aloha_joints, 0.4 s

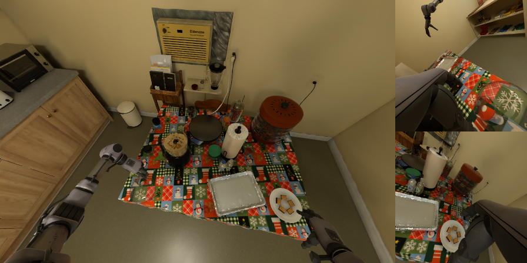R joints -38 64 133 18 -51 52, 360 -386 326, 0 0 -100, 100 0 0, 96, tips 15 -12 123, 26 105 124, 5 106 125, -16 106 122, -40 102 103. L joints 2 42 75 81 -89 -105, 347 462 161, 2 -4 -100, 1 100 -4, 91, tips 15 6 124, 25 -100 125, 5 -100 125, -11 -40 66, -27 -37 59. Torso joints 733. Base. Head 20 55. Camera 228 25 995, 54 20 -82, 34 -94 0
[0.042, 0.733, 1.301, 1.422, -1.552, -1.831, 0.95, 0.015, 0.006, 0.124, 0.025, -0.100, 0.125, 0.005, -0.100, 0.125, -0.011, -0.040, 0.066, -0.027, -0.037, 0.059, -0.660, 1.114, 2.323, 0.308, -0.895, 0.904, 1.00, 0.015, -0.012, 0.123, 0.026, 0.105, 0.124, 0.005, 0.106, 0.125, -0.016, 0.106, 0.122, -0.040, 0.102, 0.103, 0.733, 0.000, 0.000, 0.000, 0.349, 0.960]

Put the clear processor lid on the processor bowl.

[-0.016, 0.722, 1.323, 1.365, -1.544, -1.881, 0.95, 0.015, 0.005, 0.124, 0.025, -0.099, 0.125, 0.005, -0.099, 0.125, -0.011, -0.040, 0.066, -0.027, -0.037, 0.059, -0.654, 1.105, 2.324, 0.310, -0.900, 0.894, 1.00, 0.015, -0.012, 0.123, 0.026, 0.105, 0.124, 0.005, 0.106, 0.125, -0.016, 0.106, 0.122, -0.040, 0.102, 0.103, 0.733, 0.000, 0.000, 0.000, 0.348, 0.961]
